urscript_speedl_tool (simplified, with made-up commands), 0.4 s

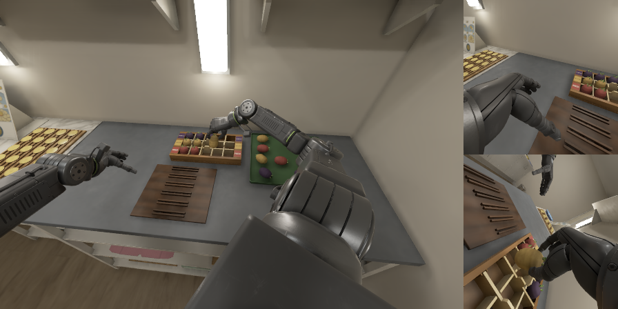R -75 485 586, -33 91 24, -94 -28 -20, 20, tips 12 16 105, 14 59 106, 6 38 53, -8 36 47, -18 35 42. L -347 440 395, 49 80 36, 66 -7 -75, 81, tips 13 10 103, 18 -89 104, 3 -90 105, -11 -90 102, -24 -88 86. Base. Head -54 45. Camera 1472, 0 71 70, 100 0 0

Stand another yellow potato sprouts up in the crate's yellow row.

right: speedl(in_tool([-0.085, 0.028, 0.066, -0.01, -0.61, -1.01]), a=5)
right: rq_move(240)
right: set_thumb([0.000, 0.000, 0.000])
right: set_index([0.000, 0.000, 0.000])
right: set_middle([0.000, 0.000, 0.000])
right: set_ring([0.000, 0.000, 0.000])
right: set_little([0.000, 0.000, 0.000])
left: speedl(in_tool([0.000, 0.000, 0.000, 0.00, 0.00, 0.00]), a=5)
left: rq_move(0)
left: set_thumb([0.000, 0.000, 0.000])
left: set_index([0.000, 0.000, 0.000])
left: set_middle([0.000, 0.000, 0.000])
left: set_ring([0.000, 0.000, 0.000])
left: set_little([0.000, 0.000, 0.000])
set_base([0.000, 0.000, 0.000])
set_head([0.00, 0.00])
